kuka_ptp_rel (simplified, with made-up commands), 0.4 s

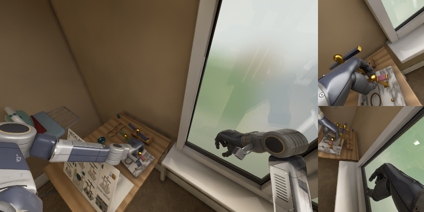R joints 61 34 -48 121 46 -102 -8, 423 -240 1063, 0 0 -100, 91 42 0, 11, tips 15 29 124, 15 65 125, 6 43 74, -10 40 66, -22 39 60. L joints 45 80 -132 98 9 -32 89, 489 152 875, 11 0 -99, -91 39 -10, 18, tips 15 -30 124, 23 -63 125, 6 -63 126, -10 -42 56, -22 -42 51. Torso joints 672. Base. Head 4 39. Camera 118 7 1544, 77 6 -63, 7 -100 0

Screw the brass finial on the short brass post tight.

R: PTP_REL {A1 -0.01, A2 -0.02, A3 -0.01, A4 0.11, A5 -0.02, A6 -0.05, A7 0.06}
L: PTP_REL {A1 0.68, A2 -0.26, A3 -0.03, A4 0.03, A5 -0.78, A6 0.82, A7 -1.01}
L: GRIP(24.8)
L: SET_thumb({thumb_x 0.2, thumb_y 17.4, thumb_z 4.2})
L: SET_index({index_x 1.4, index_y -11.1, index_z 2.0})
L: SET_middle({middle_x 0.0, middle_y -10.0, middle_z 3.0})
L: SET_ring({ring_x 0.1, ring_y 1.2, ring_z 1.1})
